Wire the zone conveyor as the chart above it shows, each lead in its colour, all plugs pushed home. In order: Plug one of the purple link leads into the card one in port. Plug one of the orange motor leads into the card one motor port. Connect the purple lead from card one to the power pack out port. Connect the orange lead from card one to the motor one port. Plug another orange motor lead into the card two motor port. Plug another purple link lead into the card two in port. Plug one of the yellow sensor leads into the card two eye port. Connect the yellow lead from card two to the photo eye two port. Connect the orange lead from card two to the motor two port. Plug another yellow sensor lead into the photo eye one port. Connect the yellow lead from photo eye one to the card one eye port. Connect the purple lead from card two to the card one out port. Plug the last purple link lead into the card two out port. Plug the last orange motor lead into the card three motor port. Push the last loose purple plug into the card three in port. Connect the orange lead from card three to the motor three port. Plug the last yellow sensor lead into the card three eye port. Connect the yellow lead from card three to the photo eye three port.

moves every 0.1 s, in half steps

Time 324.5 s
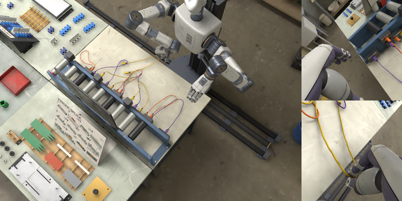C567 R498960526502600504408500539000t515542624i517551625m507544569r490541561l479540555e456877545 L547867416500600500576500565096t515512623i521394624m504394625r487393622l472396602e618882434

R498446482489496505500m500500497r500500497l500500498
R499446480489496505500m500500497l500500498e510458517
R499446480487496504500i502488495m500500497r500501497l500501498
R499448480487498504500m500500497l500501498e517448522
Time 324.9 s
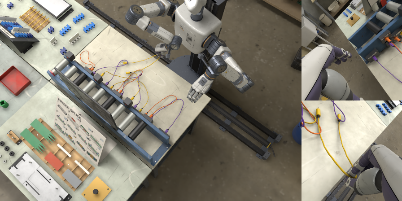C567 R497949521499600495407501536000t515541624i517550625m507544565r490541558l479541553e457869549 L547867416500600500576500565096t515512623i521394624m504394625r487393622l472396602e618882434

R498456486491498505500e525444521
R499468490494498503500m500501498r499501499l500501499e520458517
R501484494496498501500l500501499
Rr500501499
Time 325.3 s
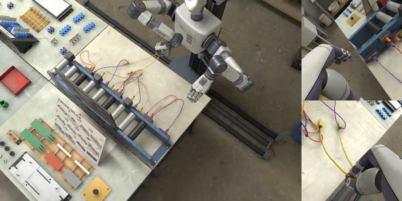C567 R497943519497600491406500535000t514541624i517550625m507545563r490542557l478542551e461860553 L547867416500600500576500565096t515512623i521394624m504394625r487393622l472396602e618882434

Rr500501499
R500500500
hold
R500498500
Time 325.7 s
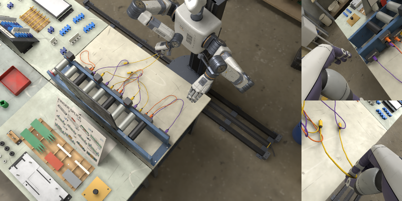C567 R497943519497600491406500535000t514541624i517550625m507545563r490543556l478542551e461860553 L547867416500600500576500565096t515512623i521394624m504394625r487393622l472396602e618882434

R501490496498498502500
R501478492496494501500
R504464488494490501500
R504454486492490503500
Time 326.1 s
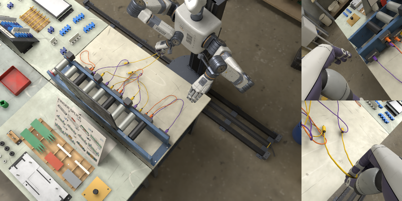C567 R498937517496599487405501530000t514541624i517550625m507545563r490543556l478542551e461858555 L547867416500600500576500565096t515512623i521394624m504394625r487393622l472396602e618882434

R504452486490488503500
R502452486490488503500e514464534
R502452484492488503500e523452539
R502450484492486503500e517462539
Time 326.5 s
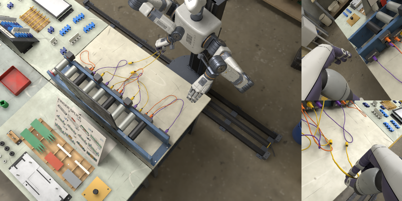C567 R498927514496598480402500521000t514541624i517550625m507545563r490543556l478542551e464851562 L547867416500600500576500565096t515512623i521394624m504394625r487393622l472396602e618882434

R500450486490486501500e502480534
R496452485490488501500e494488533
R492452485490486501500
R492452487490486503500
